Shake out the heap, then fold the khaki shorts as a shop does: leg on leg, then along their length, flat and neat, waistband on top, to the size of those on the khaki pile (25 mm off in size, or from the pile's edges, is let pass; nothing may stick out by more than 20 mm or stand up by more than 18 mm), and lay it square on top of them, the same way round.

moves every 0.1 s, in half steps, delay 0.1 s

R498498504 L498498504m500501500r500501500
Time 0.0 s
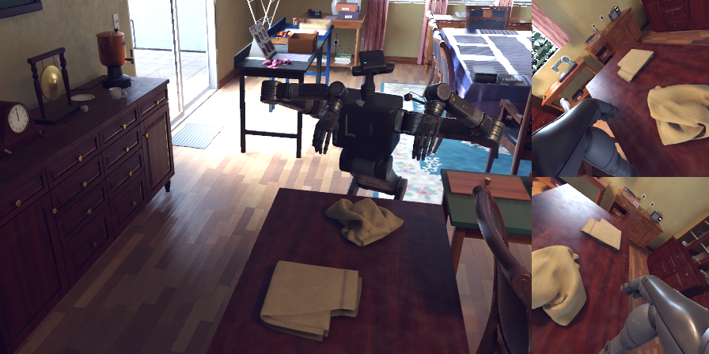C526 R569691714500600500452500412096t515488623i521606624m504606625r487607622l472604602e512653774 L647679676500600500548500588096t515512623i521394624m504394625r487393622l472396602e724674709

L490500497500502500500t500497501i500502501l500501500
L477506489501504498500t500492502i500504501m500502500r500504500l500502501
R499498502 L458514476502506496500t500499500i500501500m500501500l500502501
L442522468504508497500t500488503i500507502m500506501r500505500l500503502
L431528460504512497500t500499500i500503500m500503500r500502500l500500501
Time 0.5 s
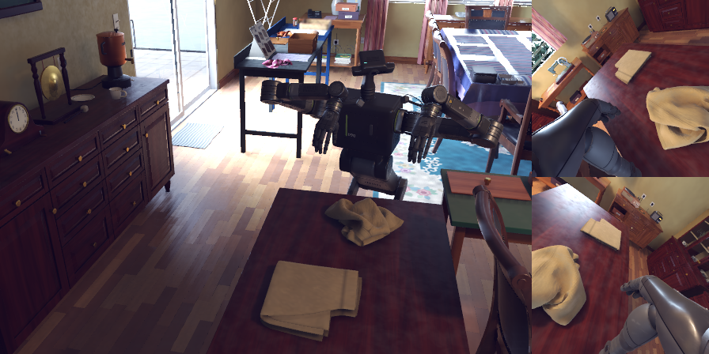C526 R569691714500600500452500412096t515488623i521606624m504606625r487607622l472604602e512653774 L640682671502600502551497586094t515506625i521398625m504397626r488398622l472398604e718673705

L428532456504512497500t500496501i500503501m500501500r500505500l500503502
L428538456504512497500t500490501i500505501m500501500l500504502
L430540457504512497500t500500499i500503499m500504499r500504500
L431544458504514497500i500502499m500504500r500504500l500503501e443502470
L434546457504512497500i500500499m500505500r500504500
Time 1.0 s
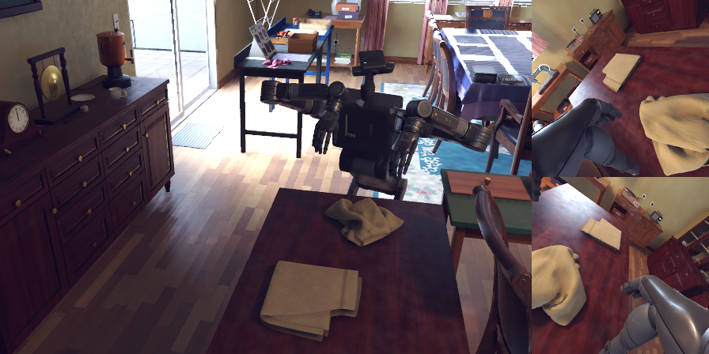C526 R569691714500600500452500412096t515488623i521606624m504606625r487607622l472604602e512653774 L622693659505600506561492579083t515501625i521405626m504402625r488404622l472403606e704674696

L437548461504512497500t500502499i500503500m500505500
L441554461504512495500t500498500i500503500m500505500l500502501
L443554461504510495500t500496500
L443560461504510495500t500491501i500504500m500502500
L447564463504510495500t500499500i500500499
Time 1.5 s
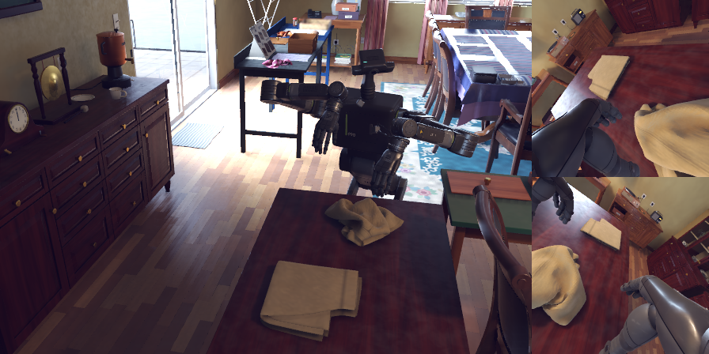C526 R569691714500600500452500412096t515488623i521606624m504606625r487607622l472604602e512653774 L607707649510599510568486572076t515499625i521408625m504408625r488407622l472406607e689678690

L450566465504510495500t500496500i500502500m500502500
L454566467502508496500t500502499i500498500m500499500e446520487
L457568470502508496500m500499500e447520490
L466558475502508496500
L473544483504506497500
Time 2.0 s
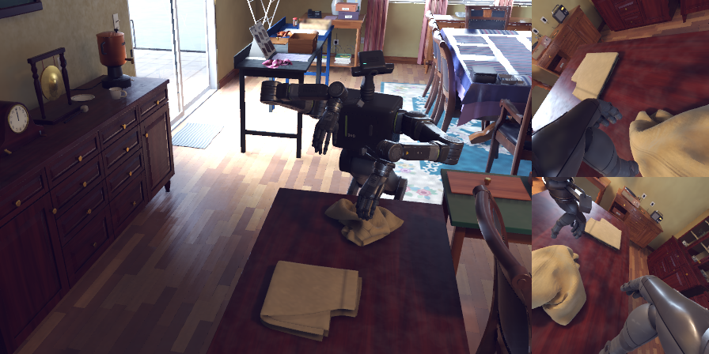C526 R568691714500600500452500412096t515488623i521606624m504606625r487607622l472604602e512653774 L596724640515598513573480566076t515499624i521408625m504408625r488407622l472406607e675683687

L485528490501504498500
L495510497
hold
L501498503
hold
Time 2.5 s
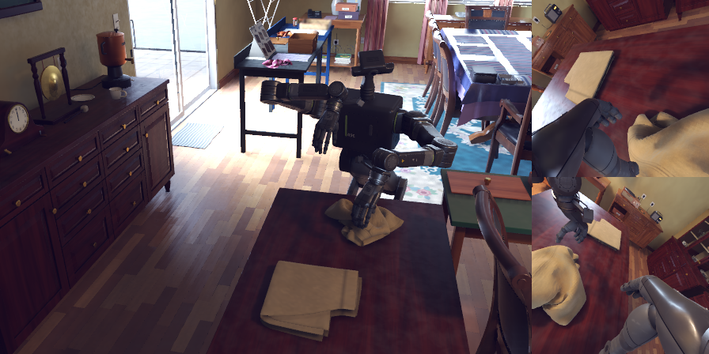C526 R569691714500600500452500412096t515488623i521606624m504606625r487607622l472604602e512653774 L594728638516598513574479564076t515499624i521408625m504408625r488407622l472406607e672685686

hold
hold
L498494504
hold
L500494504
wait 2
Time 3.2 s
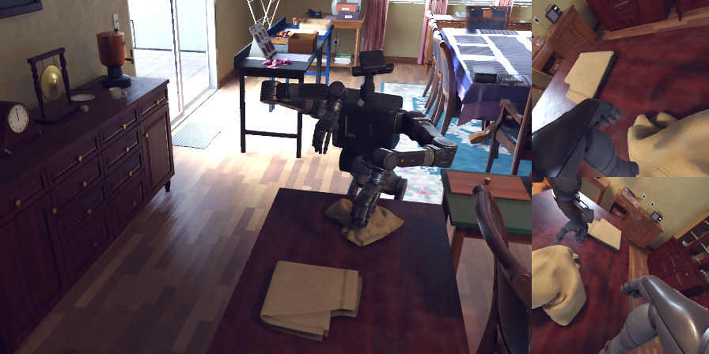C526 R568691714500600500452500412096t515488623i521606624m504606625r487607622l472604602e512653774 L594728639516598513574479564076t515499624i521408625m504408625r488407622l472406607e672685686

hold
L498508504
L498522504
L498538504
L499546502
L500552504
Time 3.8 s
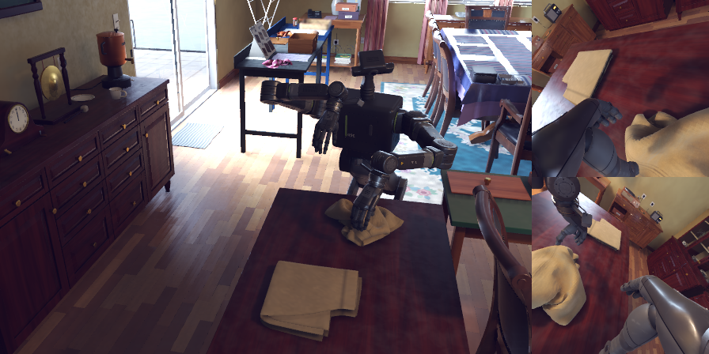C526 R568691714500600500452500412096t515488623i521606624m504606625r487607622l472604602e512653774 L594732639516598513574479564076t515499624i521408625m504408625r488407622l472406607e672687686

L500550504
L500542504
L499528502
L499514502
L499504502
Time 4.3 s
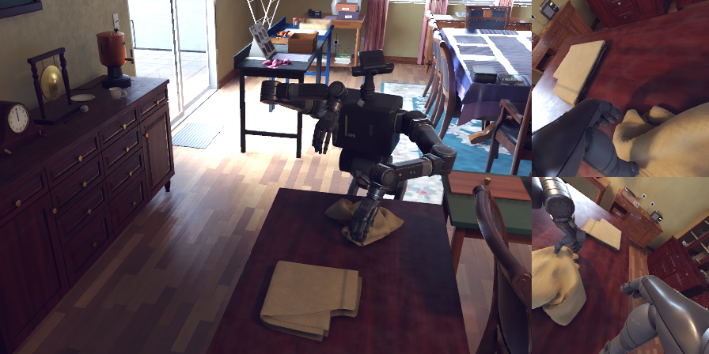C526 R569691714500600500452500412096t515488623i521606624m504606625r487607622l472604602e512653774 L594744639516598513574479564076t515499624i521408625m504408625r488407622l472406607e673693687

hold
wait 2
Lt500495500i500505500m500505500r500505500l500504502
Lt500490501m500502500r500507500l500505502
Lt500497500i500502500m500502500r500502500l501503501
Lt500494500i500503500m500502500r500504500l501504501
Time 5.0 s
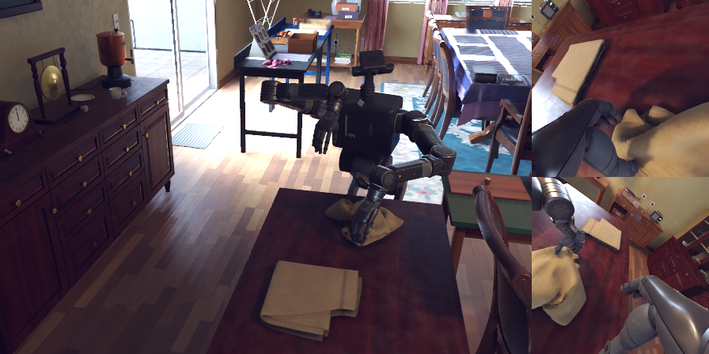C526 R569691714500600500452500412096t515488623i521606624m504606625r487607622l472604602e512653774 L594745639516598513574479564067t515493625i521412625m504410625r488412622l472410609e673693687

Lt500486499i500508500m500505500r500505500l500505500
Lt500496500i500505500r500505500l500504500
Li500501500m500501500r500503500
Lt500495500i500504500m500503500r500506500l500505500
Lt500483498i500509499m500505499
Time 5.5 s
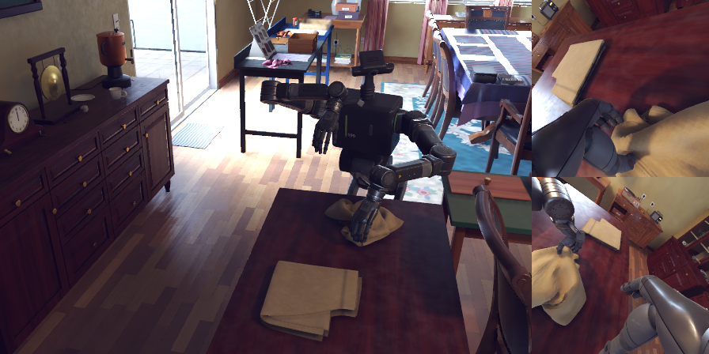C526 R569691714500600500452500412096t515488623i521606624m504606625r487607622l472604602e512653774 L594745639516598513574479564057t515488624i521417625m504415625r488417622l473415609e673693687

Lt501472494i500515498m500508499
Lt502469491i500517497m500511498r500504500l500504500
Lt501483495i500511498m500509499r500506500l500506500
Lt500492498i500507499m500508499r500508500l500508500
Lt499503503i500502501m500505501r500508500l500508500
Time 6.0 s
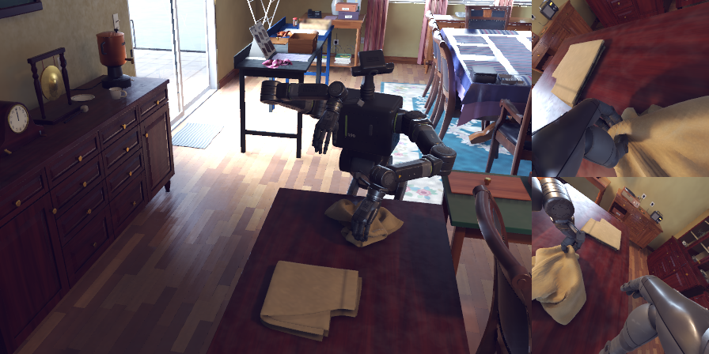C526 R569691714500600500452500412096t515488623i521606624m504606625r487607622l472604602e512653774 L594745639516598513574479564012t517458618i521436623m504426624r488425622l473423609e673693687

Lt500496500i500505500m500505500r500506500l500506500
Li500505499m500505500r500505500l500505500
Lt501484494i500510497m500508499r500505500l500504500
Lt501483492i499511496m500508498r500504500l500504500
Lt501483492i499512496m500507498r500504500l500503500
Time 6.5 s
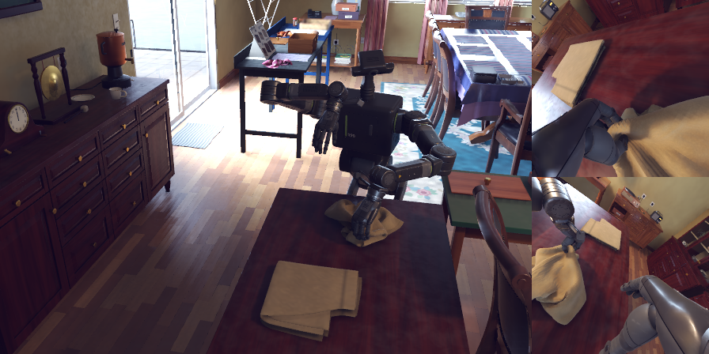C526 R568691714500600500452500412096t515488623i521606624m504606625r487607622l472604602e512653774 L594745639516598513574479564003t517456620i521440623m504435624r488436622l472434609e673693687

Lt501483492i499513496m500506498r500503500l500503500
Li500514496r500503500l500503500
Lt502482491i500515495m500505499r500503500l500503500
Lm500505499r500503500l500503500
Lt502481491i499516495
Lm500505498r500502500
Lt502480490i499517494m500506498r500502500l500502500
Lt502479489r500503500
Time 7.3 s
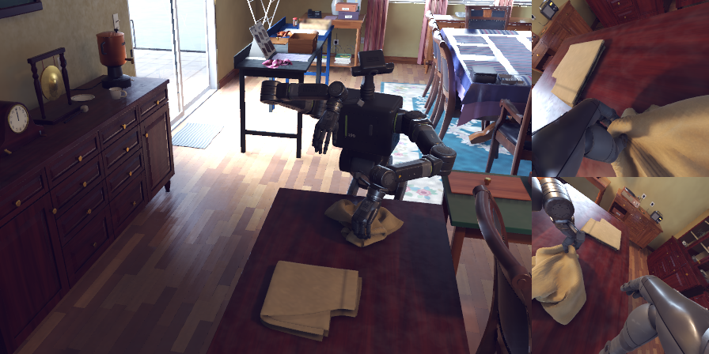C526 R568691714500600500452500412096t515488623i521606624m504606625r487607622l472604602e512653774 L594745639516598513574479564000t517455621i521440625m504441624r488443622l472441609e673693687

Li499518493m500506498l500502500
hold
hold
Lt502478489m501506498r500502499l500501500
hold
hold
Lt502477488i499519492m500507497
Ll500501500
Lr500502500
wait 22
L502480505499496502500
L502460510498494504500e512478499
L505434513496494505500
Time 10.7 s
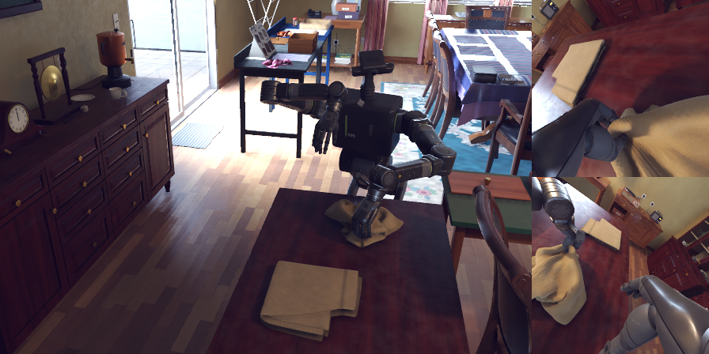C526 R568691714500600500452500412096t515488623i521606624m504606625r487607622l472604602e512653774 L594743639515598513573480566000t516454621i520440625m504442624r487445622l472444609e674692687

L505418518493492505500
L506406520492490507500
L506400520492488507500
L507396519494488508500
L506398520494490508500e513456504
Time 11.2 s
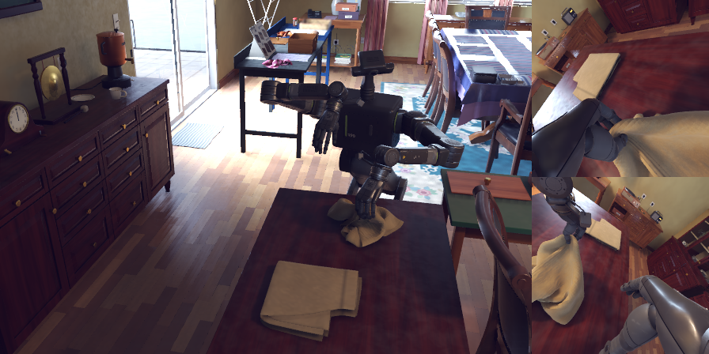C526 R569691714500600500452500412096t515488623i521606624m504606625r487607622l472604602e512653774 L595724643509599509569487572000t516454621i520440625m504442624r487446622l472444609e679685687

L507396519491492509500
L507398519489492508500
L507398519489492508500
L506396520489494508500
L507398519489494508500e501456507
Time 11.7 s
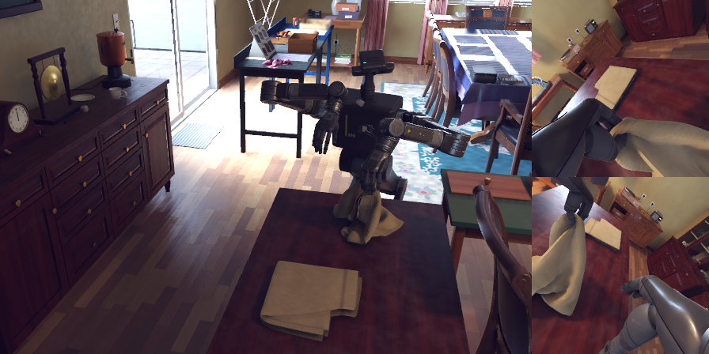C526 R569691714500600500452500412096t515488623i521606624m504606625r487607622l472604602e512653774 L597696647500600500563500578000t516454621i520440625m504442624r487446622l472444609e683673689

L507396519488494507500e500454509
L507396519488494507500e496454509
L504396520488496507500e496460509
L505396518489494508500e492456512
L505396518489494508500
